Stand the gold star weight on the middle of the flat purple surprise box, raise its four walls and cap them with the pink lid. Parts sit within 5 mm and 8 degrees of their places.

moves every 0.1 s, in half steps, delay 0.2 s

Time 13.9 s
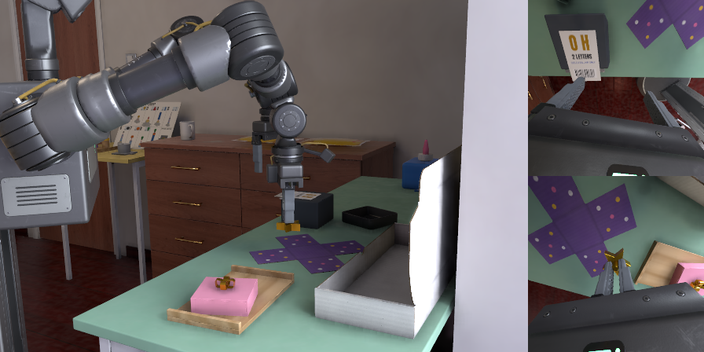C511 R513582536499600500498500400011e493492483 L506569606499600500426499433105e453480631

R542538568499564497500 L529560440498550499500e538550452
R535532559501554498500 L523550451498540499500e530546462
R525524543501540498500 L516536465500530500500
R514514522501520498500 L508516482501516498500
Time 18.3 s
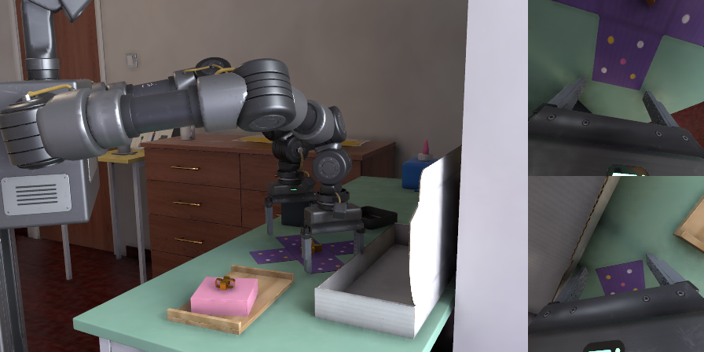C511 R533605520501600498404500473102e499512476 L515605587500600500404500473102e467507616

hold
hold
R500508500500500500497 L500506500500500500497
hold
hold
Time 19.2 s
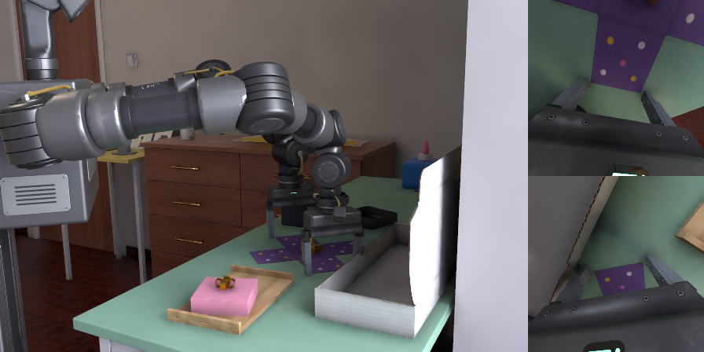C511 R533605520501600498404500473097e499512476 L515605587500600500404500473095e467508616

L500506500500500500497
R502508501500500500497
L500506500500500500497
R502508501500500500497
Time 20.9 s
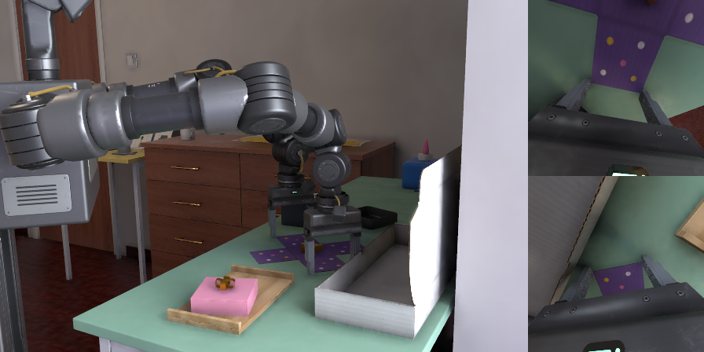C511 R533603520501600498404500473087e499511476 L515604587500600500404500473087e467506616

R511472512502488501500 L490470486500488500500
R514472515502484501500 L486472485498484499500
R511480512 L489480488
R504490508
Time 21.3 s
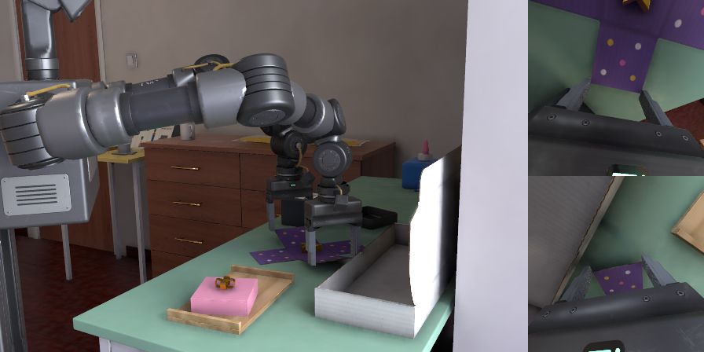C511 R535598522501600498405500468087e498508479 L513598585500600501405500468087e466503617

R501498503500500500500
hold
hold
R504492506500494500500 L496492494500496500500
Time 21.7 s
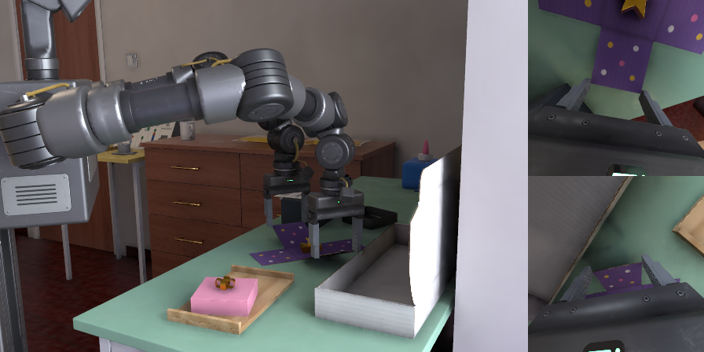C511 R535596523500600498407500464087e498507480 L512597584500600500407500464087e465502617

R508484513500490500500 L492484487500490500500
R510476520502484501500 L488476479492484497500
R510474525504480501500 L488474475487480495500
R514474534504474501500 L486474468484474492500
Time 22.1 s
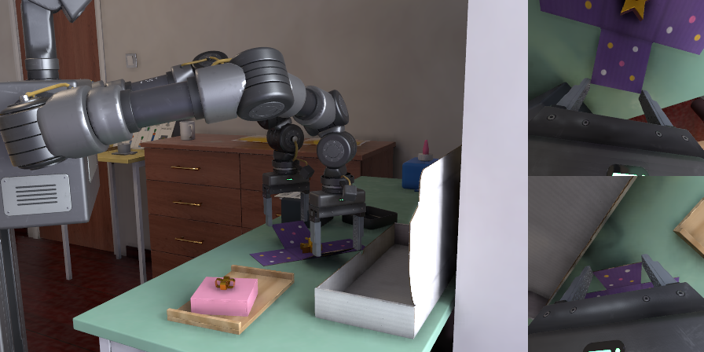C511 R537594525500600498408500460087e497505483 L512595582501600500408500460087e465501618

R517474542504466501500 L483474462482466490500e488492540
R515474548504460501500 L484476454481460489500e489496537
R510476550506458502500 L490478450479458486500
R503478552506456502500 L497480448482458485500
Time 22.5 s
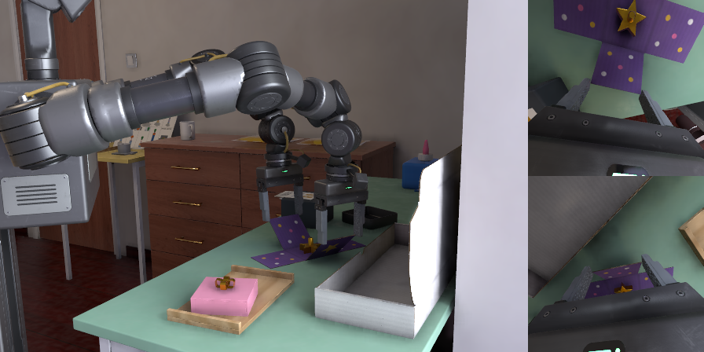C511 R539589532499600500419499442087e495503493 L509589576508599490419501442087e463499626

R499482551506456502500 L503482448482458485500
R493486546504458501500 L510488453484458484500
R487490544504460501500 L515492457486460485500
R481494538503462503500 L518494460489462483500
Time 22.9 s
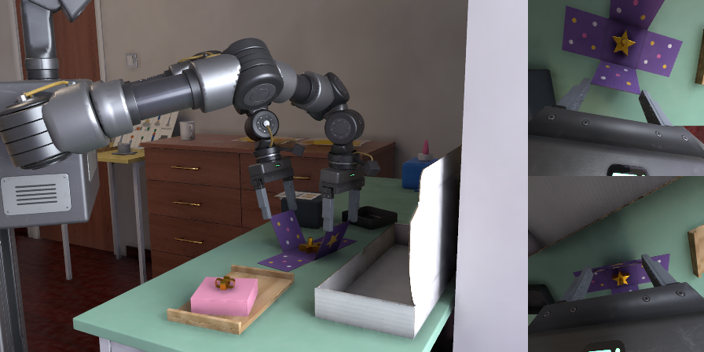C511 R540584541496600502440499420087e492502504 L508585566523596484440501420087e463501627

R480498533503464503500 L521498465489466483500
R478500528502468505500 L525502471489470477500e507508479
R477502524504472506500 L527504478489474471500
R475504517504478508500 L525506483490480469500
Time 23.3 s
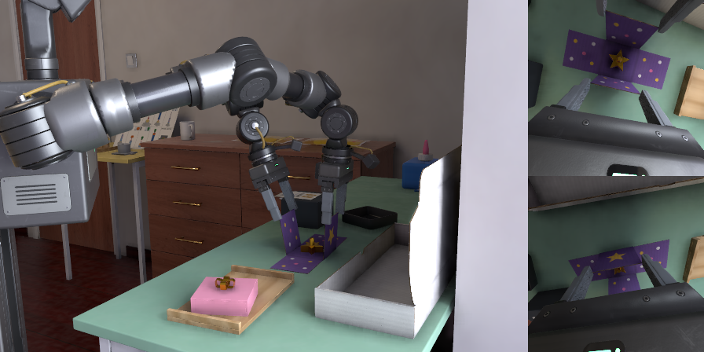C511 R536583549493600502463499407087e490501510 L512584559539591485463500407087e465502623

R476504513504484508500 L524510485490484469500
R480506510502488505500 L520512490492488474500
R483506507502490505500 L517512493495490479500
L510510495498494489500
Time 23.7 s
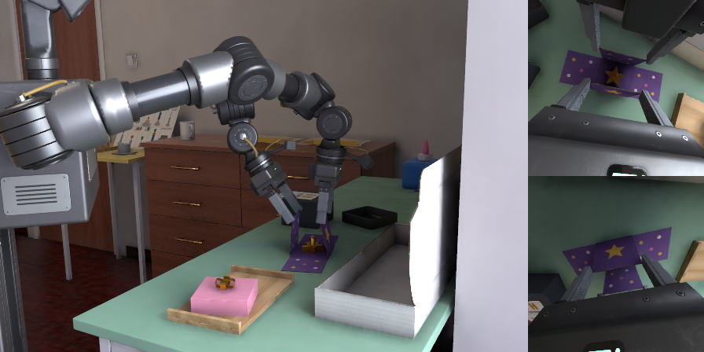C511 R531584552488599503477500403087e489500511 L517584555559579486477500403087e466506621

R496502501
hold
R500500500500500500500
hold
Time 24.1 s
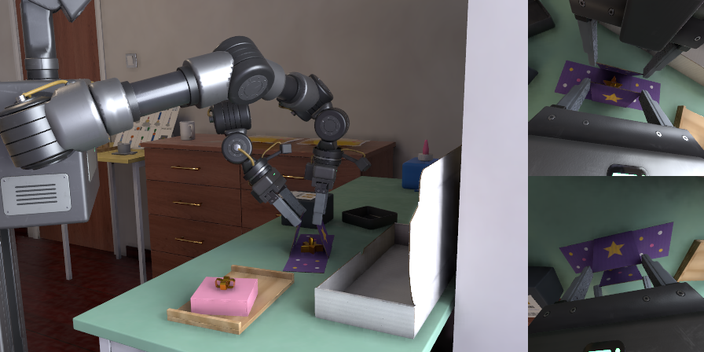C511 R529585553486599503481500402087e489500511 L519585555566574487481500402087e466508619

hold
R502500501500500500513 L498506499499502502513
hold
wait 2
R511494493501506498505 L489492509501506503505
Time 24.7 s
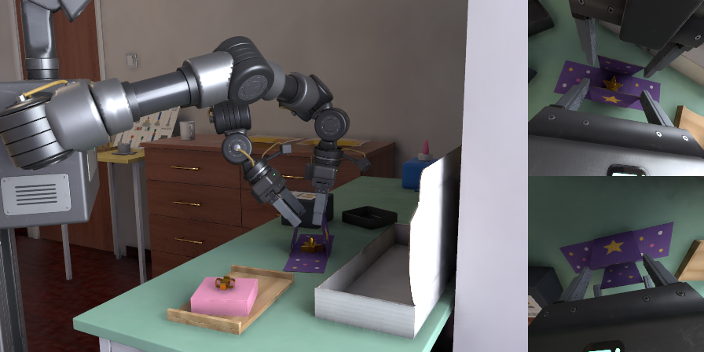C511 R529585553486599502481500402100e489500511 L519586554566574487481499402100e466508620

R529486483501516498500 L466480518504516508500
R541480468499534497500 L455474533506534515500
R537482456497552497500 L459478545509550522500e465476596
R525488445498564495500 L475484555512562525500e462480593
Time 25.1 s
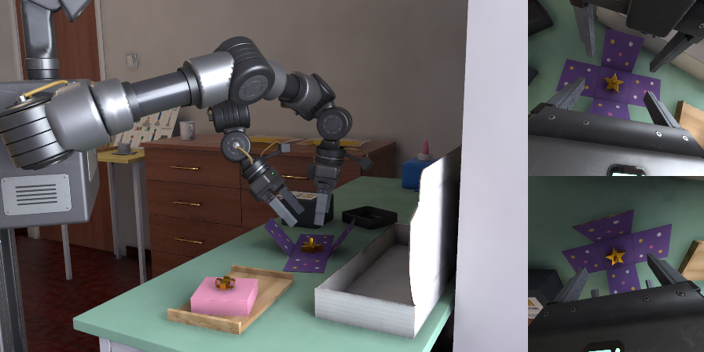C511 R533583550487599504474500404105e489501510 L515584557562577483474500404105e464505627

R511494443498566495500e524484413 L487490555516568527500e467480565
R502496439496566494500e521484410 L499496552519568526500e478478533
R492498442495566496500e516490412 L507498553521568524500
R480500447495568496500e514496412 L517500555524566521500
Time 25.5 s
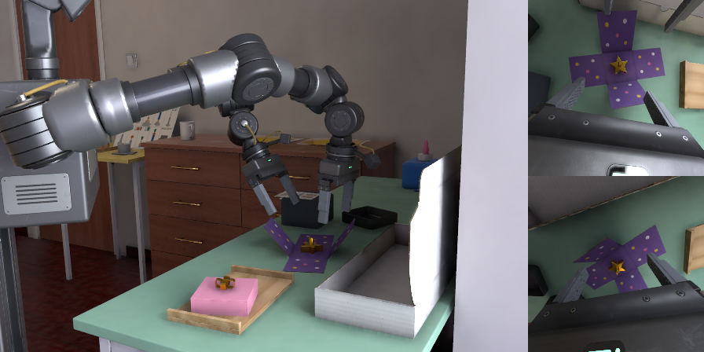C511 R537581541492599506440500420105e493499499 L511581566542586471441501419105e459502640

R467504448494568498500e506488415 L528504554526566517500
R456508449494568498500e502490420 L540508550527566514500
R447510450494568498500e498488425 L549510549530568510500
R444520455494566500500e498496438 L555518544532566507500
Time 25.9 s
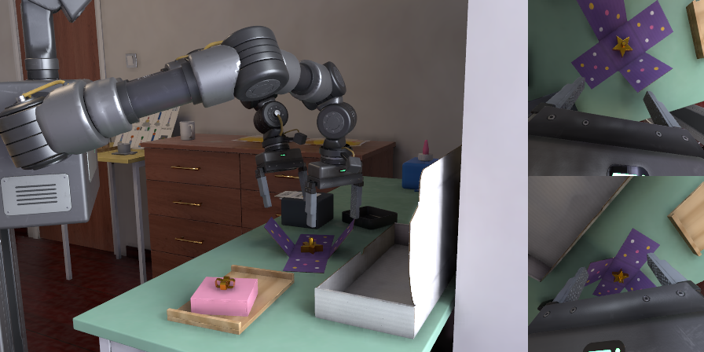C511 R533581529498600505408500460105e495497478 L515581578512596474409500459105e460496631

R441538463495566502500e502514452 L560534540533566503500e535532368
R445554475495556502500 L556550528528558499500e532564382
R460556488496540501500 L546560514522542497500e524576407
R476544496497522501500 L528550505513526498500e515562439
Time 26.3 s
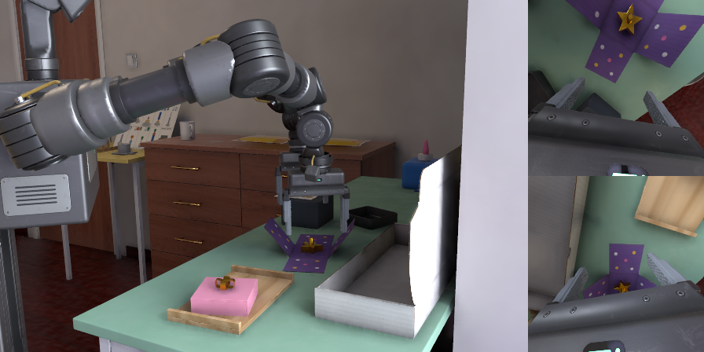C511 R522587521500600501400500505105e496499467 L526586587499600492400500504105e467501607

R487522500499510502500 L512528502507512498500e507536468
hold
R497498501
hold
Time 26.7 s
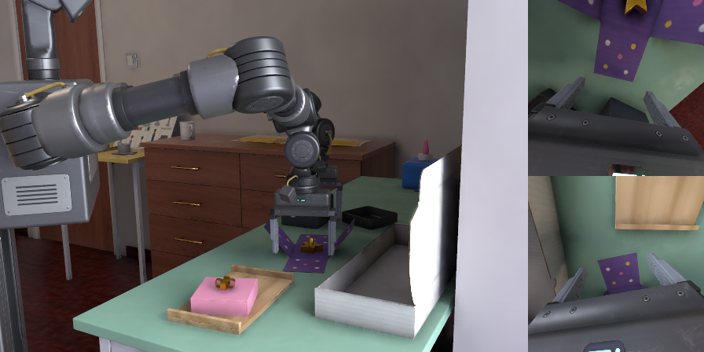C511 R517594520500600500402500519105e497503467 L531594588499600499402499520105e468509599

R502502501500500500497 L500504500500500500497
R500514500 L500516500500500500496
R500530500 L500530500
R500540500 L503540499
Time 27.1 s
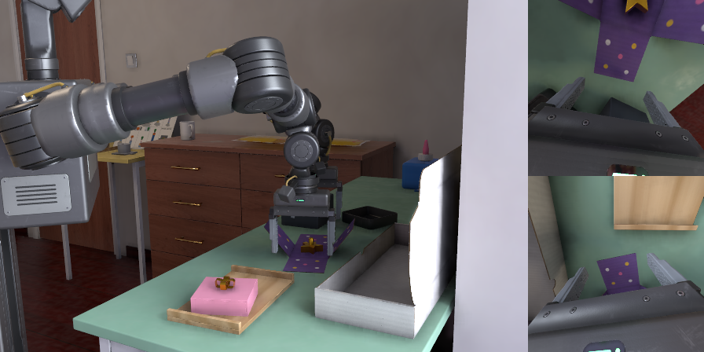C511 R517594520500600500402500520105e497503467 L531594588500600500402500519105e469510599

R500542500500502500500 L504544499500502500500
R500538500 L502542501
R498534499 L500536500
R497520501 L500522500
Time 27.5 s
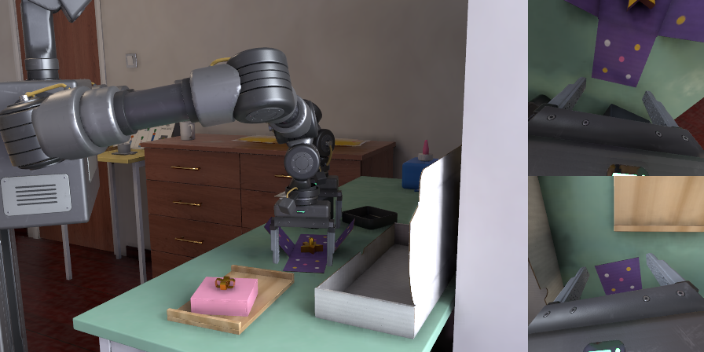C511 R517602520500600500402500520102e498509468 L531602587499600500402499520101e469517598

R498510499
R500506500 L500506500
hold
R500504500500500500497 L500506500500500500497
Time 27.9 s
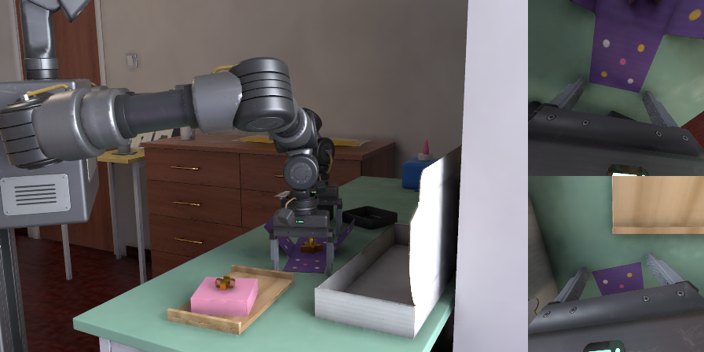C511 R517605520500600500402500520102e498511468 L531605587500600500402500520101e469518598

hold
hold
R500504500500500500497 L500506500500500500497
hold
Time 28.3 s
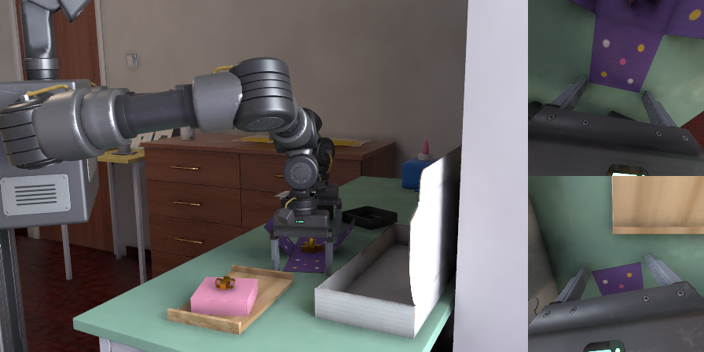C511 R517605520500600500402500520099e498511468 L531605587500600500402500520098e469518598

R503504499500500500497 L500506500500500500497
hold
R503504499500500500497 L502506501500500500497
hold
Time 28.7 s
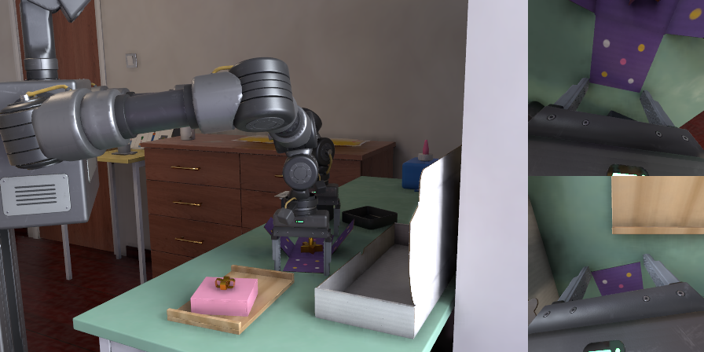C511 R517605520500600500402500520092e498511468 L531605587500600500402500520091e469518598

R502504501500500500497 L502506501500500500497
hold
R502504501500500500497
hold
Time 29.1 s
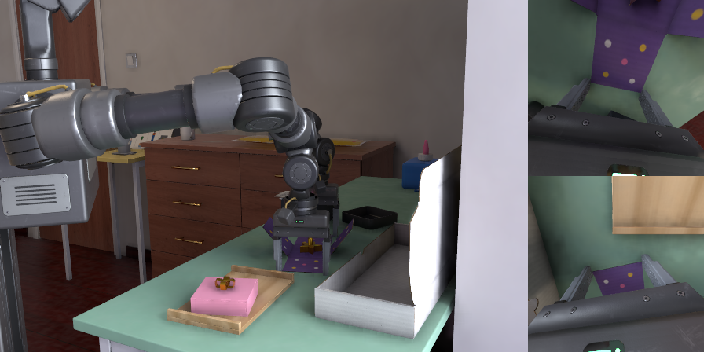C511 R517605520500600500402500520087e498511468 L531605587500600500402500521087e469518598

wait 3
R502500501500500500496 L500500500
R502492501500500500509 L501494498
R501486503 L501486498
R501480504 L499480496
R498476506 L498476495
R500474506 L498474493
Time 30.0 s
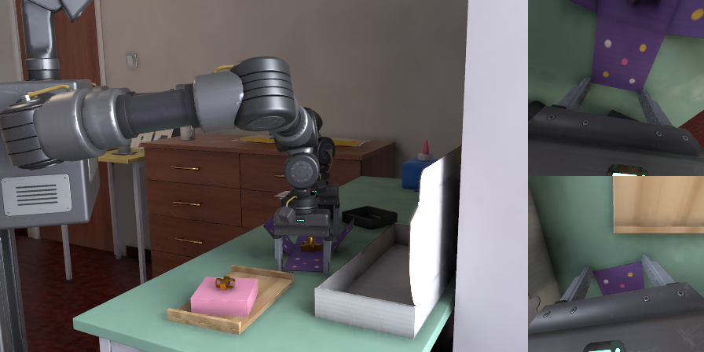C511 R517603520500600500402500520087e498509468 L531604587500600500402500520087e469516598

R503470510 L499472491
R502470511 L498472489
R501480509 L499480491
R501492504 L499490496
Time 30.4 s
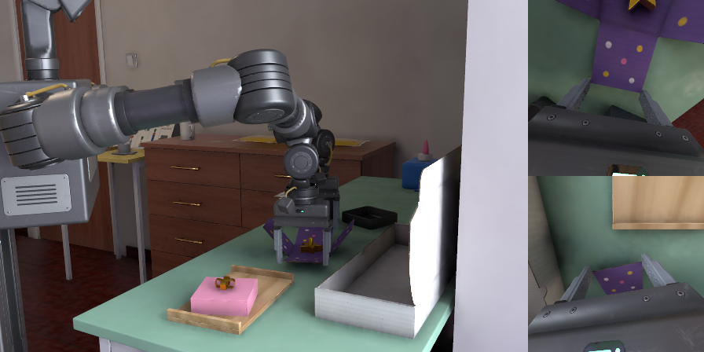C511 R517599521500600499402500520087e498507468 L531599586500600500402500520087e469514598

hold
hold
hold
R501492504 L498492495
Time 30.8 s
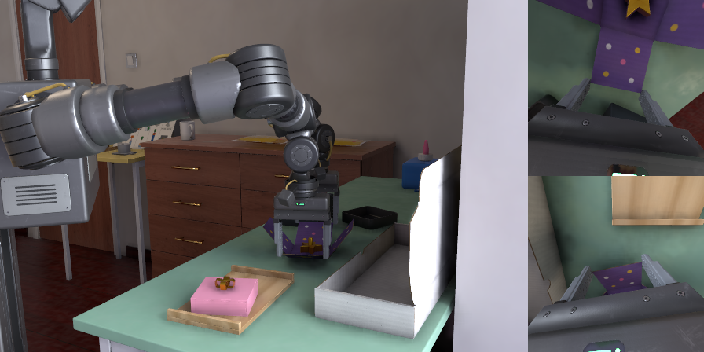C511 R518596522500600500402500521087e497505469 L531597585500600500402500520087e469512597

R501484509e497484508 L497484490
R503476516504500499500 L496478486496500501500
R504474518509500499500 L496474482491500501500
R505474523511500498500 L495474479489500502500
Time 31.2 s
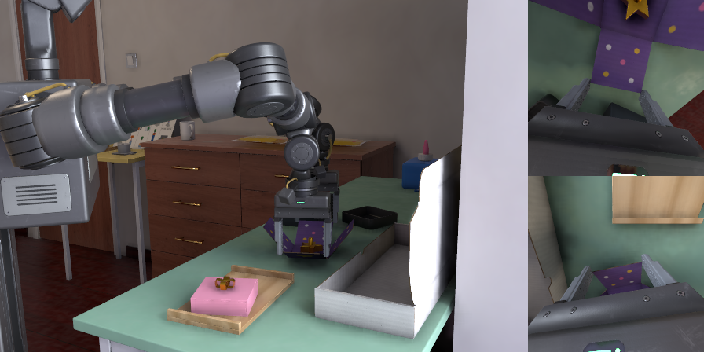C511 R518594523500600500402500520087e497503470 L531595584500600500402500520087e468510597

R504474525513500498500 L494474475488500504500
R507474530513500498500 L495476473486500504500
R506476532513500498500 L494476468486500504500
R507478536514500496500 L493478466487500502500
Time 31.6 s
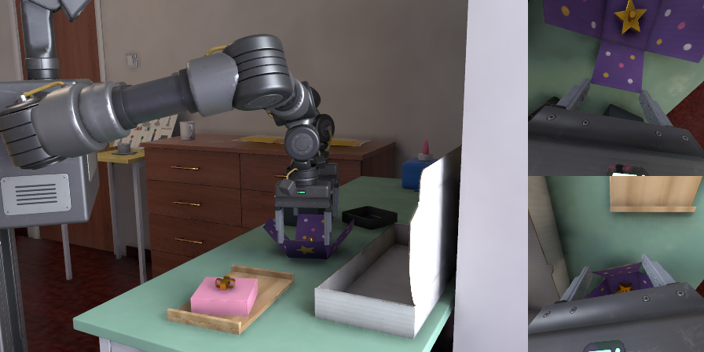C511 R519589527502600507402500520087e497501468 L530589580498600493402500520087e468507598

R508482539514500496500 L492482463487500502500
R508488537513500498500 L492486463486500504500
R508490537513500498500 L492490463486500504500
R507494534511502498500 L493494464489500502500
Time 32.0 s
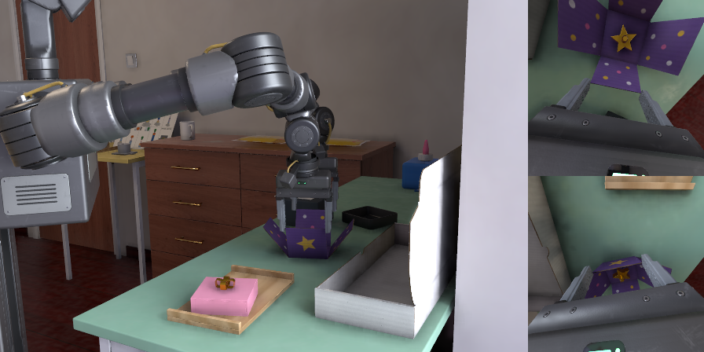C511 R520585534504599516402500520087e496501468 L528585573497599484402500520087e468505599

R508498532511500498500 L493498466489500502500
R508500532516500497500 L494502468484500503500
R507502530518500496500 L493504470482500504500
R507506530520500496500 L495506473480500504500
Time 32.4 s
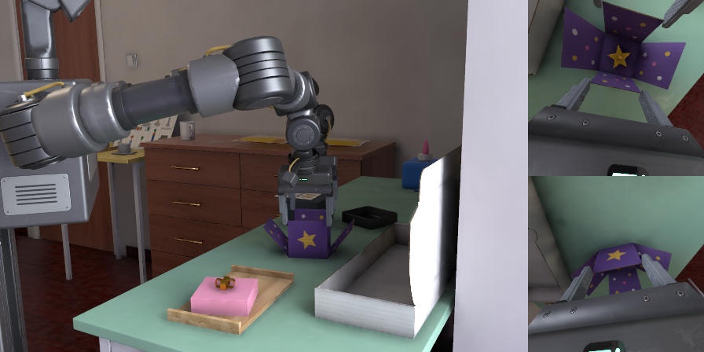C511 R522584541505597524402500520087e497503468 L527584566495597476402500520087e468506600

R505506527518500496500e501516479 L495508473482500504500
R505508523516500497500 L495510477484500505500
R504506518514500496500 L497508484486500504500
R502506511509500499500 L499506491
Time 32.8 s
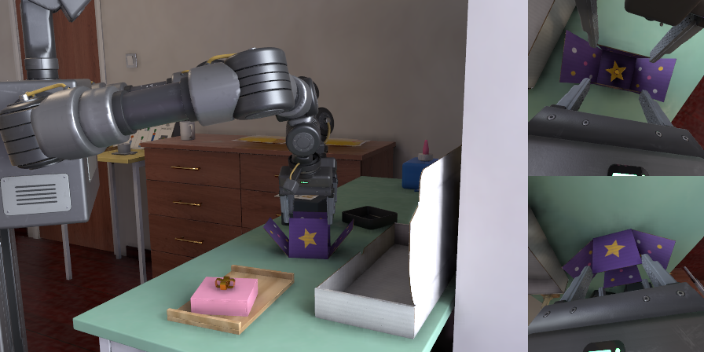C511 R523584547508593536402500520087e497507464 L526584560492593463402500520087e468509603

hold
R500502500
hold
hold
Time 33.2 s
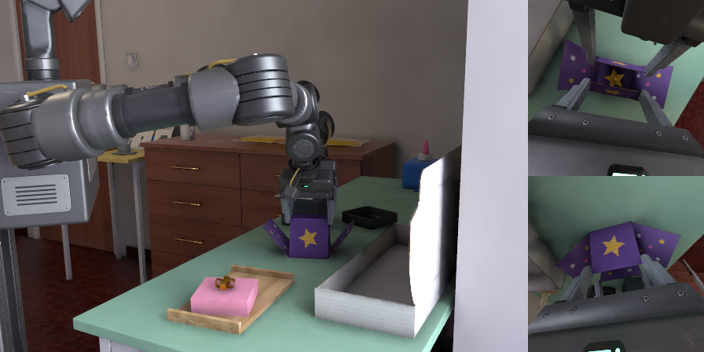C511 R523585549509591541402500520087e497508463 L525585559491591459402500520087e468510604

R500502500500500500513 L499504502500500500513
hold
hold
hold
R500498500
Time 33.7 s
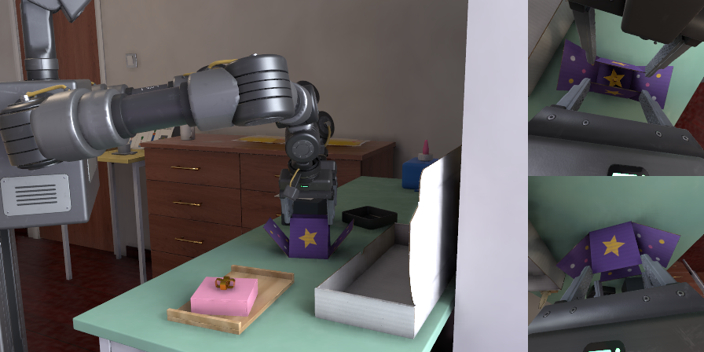C511 R523585549509591541402500520099e497509463 L525585559491591459402500520100e468511605

L500498500
R496494486500500500510 L501496509498500499510
R492486463 L502492524497496501500
R479478433495500502500 L501486545496490501500
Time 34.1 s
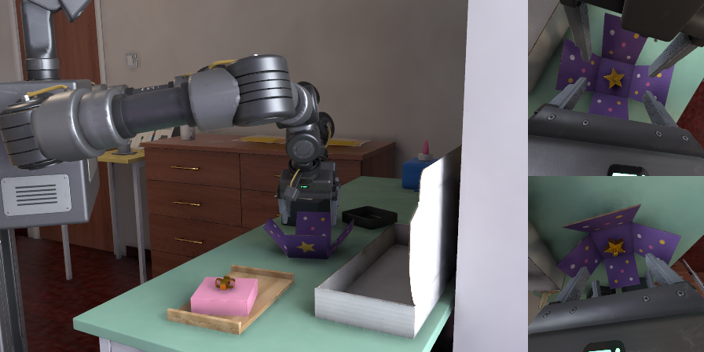C511 R523585548509591541402500520107e497508462 L525585559491591459402500520107e468510605

R461474404488500504500 L497478563491482501500
R442478387477498505500 L488480572485474501500
R426488383468498506500e475454449 L476488570478464501500e460522658
R417498385461498508500e478452467 L467494558475458500500
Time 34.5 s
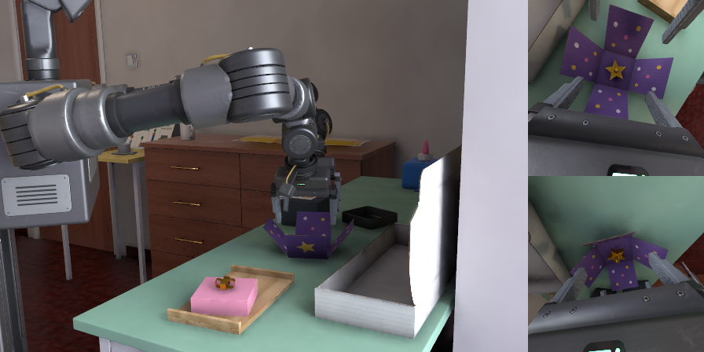C511 R518581533507593537402500520110e494504449 L525582568495589454401500511110e466510621

R415502384459498509500e481458476 L461498546475456498500
R414508381459496509500e480454485 L458498530474456495500
R417516380459496509500e481452493 L459498515474456495500
R417522380459498509500e482448504 L458498505475456493500
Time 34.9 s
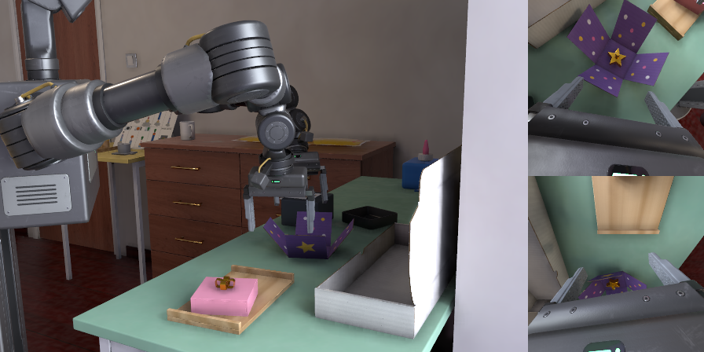C511 R502580511503599513402500519110e489495443 L519582579510580441401500483110e454520652

R419524385459498507500e489464509 L459500496477458492500
R429522399464498507500e497482509 L462500493480464491500
R445518422473498505500e501496509 L471500492486472493500
R466512450482500504500 L483500494491484497500
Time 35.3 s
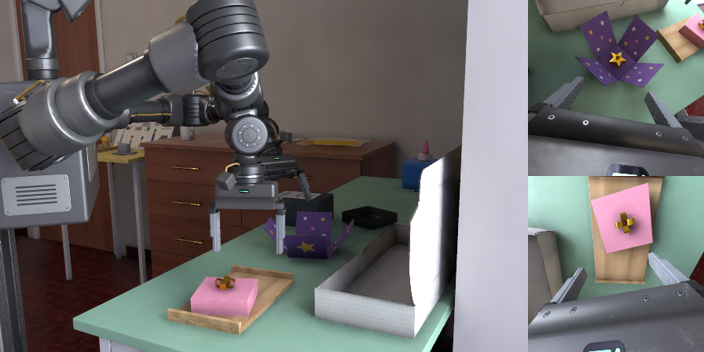C511 R488584490499599490401500517110e487489443 L512581580531570436410500457110e444529666

R485506476 L492500497494492498500
R496502494 L498500499498498499500
hold
hold
